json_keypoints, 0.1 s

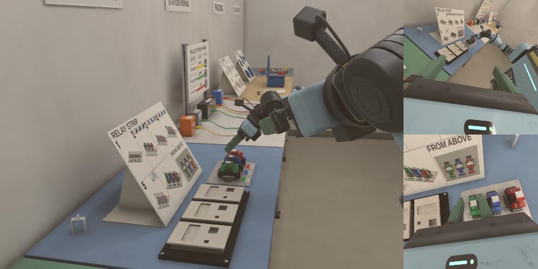R 453 -598 123, 66 -18 -73, -25 -97 1, 32. L 416 180 426, 9 -94 -34, -94 -19 29, 110. Base. Camera 565 683 542, -1 -96 -28, -100 2 -3
{"right": {"points": [374.5, -577.1, 211.3, 459.6, -573.1, 123.0, 446.5, -623.1, 123.2]}, "left": {"points": [405.8, 292.0, 466.0, 355.6, 166.9, 444.6, 477.3, 192.2, 406.5]}, "base": [0.0, 0.0, 0.000]}

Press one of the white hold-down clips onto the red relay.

{"right": {"points": [374.5, -577.1, 218.3, 459.6, -573.1, 130.0, 446.5, -623.1, 130.3]}, "left": {"points": [405.8, 292.0, 466.0, 355.6, 166.9, 444.6, 477.3, 192.2, 406.4]}, "base": [0.1, -0.1, 0.000]}
